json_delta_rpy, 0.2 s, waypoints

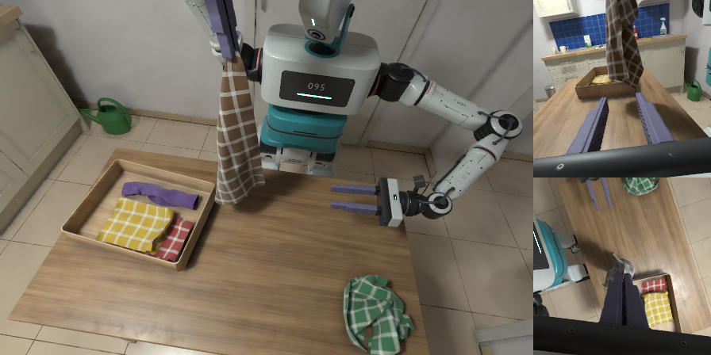R 373 -190 547, 10 22 -97, 89 -45 -1, 2. L 396 95 172, -3 -99 -14, -100 3 0, 45. Base. Camera 829 -77 800, -59 -3 -80, -14 99 6

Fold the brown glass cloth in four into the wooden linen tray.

{"right": {"position": {"x": 0.2, "y": 0.0, "z": 0.0}, "rotation": {"roll": 0.0, "pitch": 0.0, "yaw": -0.1}, "grip": 0.00}, "base": {"forward": -0.2, "left": 0.0, "turn_left": 0.0}}
